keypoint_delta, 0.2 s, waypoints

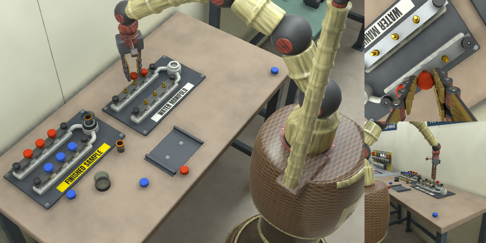R -190 1301 1373, 0 100 0, -95 0 -32, 30. Base. Camera 2297, 0 76 66, 100 0 0

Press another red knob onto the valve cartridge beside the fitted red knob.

R501503500472500491528499510 B500500500
